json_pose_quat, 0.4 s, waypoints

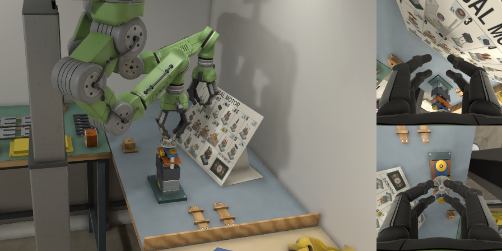R 289 -38 1030, -1 0 -100, -100 0 1, 18, tips 19 -17 147, 18 17 147, -18 16 147, -18 -17 146. L 476 200 1040, 0 0 -100, 73 -68 0, 30, tips 19 23 147, 18 -23 147, -18 -23 147, -18 23 147. Base. Camera -103 -1388 1703, 29 86 -42, 96 -29 7
{"right": {"position": [0.289, -0.038, 1.030], "rotation": [0.002, 0.708, -0.706, -0.003], "gripper": 0.018, "thumb": [0.019, -0.017, 0.147], "index": [0.018, 0.017, 0.147], "middle": [-0.018, 0.016, 0.147], "ring": [-0.018, -0.017, 0.146]}, "left": {"position": [0.476, 0.200, 1.040], "rotation": [0.001, 0.918, 0.398, -0.001], "gripper": 0.030, "thumb": [0.019, 0.023, 0.147], "index": [0.018, -0.023, 0.147], "middle": [-0.018, -0.023, 0.147], "ring": [-0.018, 0.023, 0.147]}, "base": [0.000, 0.000, 0.000]}

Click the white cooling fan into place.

{"right": {"position": [0.354, -0.081, 1.050], "rotation": [0.003, 0.708, -0.706, -0.003], "gripper": 0.030, "thumb": [0.019, -0.023, 0.147], "index": [0.018, 0.023, 0.147], "middle": [-0.018, 0.023, 0.147], "ring": [-0.018, -0.023, 0.146]}, "left": {"position": [0.475, 0.200, 1.040], "rotation": [0.001, 0.918, 0.398, 0.000], "middle": [-0.018, -0.023, 0.146]}}
